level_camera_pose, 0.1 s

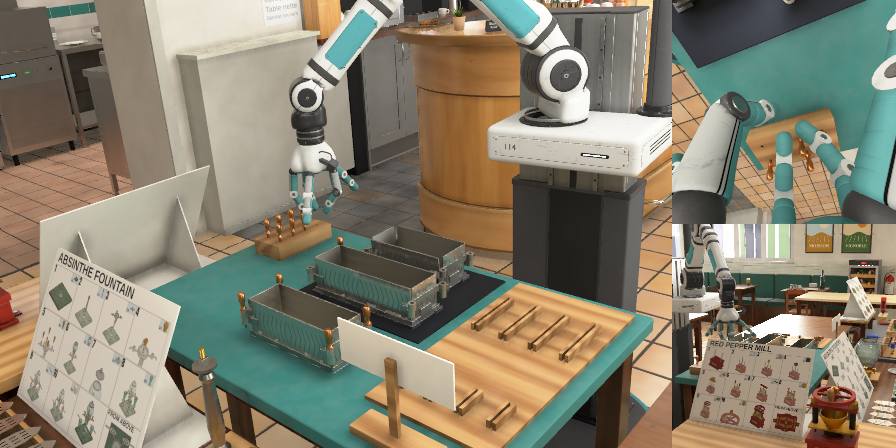R -88 528 1453, 0 100 -1, -89 1 46, 23, tips 0 -20 146, 113 -37 129, 12 16 147, -11 16 147, -111 -36 131. Base. Camera 1497, -3 37 93, 100 9 0
R478632613500600499411501546023t500500500i500500500m500500500r500500500l500500500 B500500500

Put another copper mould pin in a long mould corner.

R472634627500600500417500555023r501499500l499500499
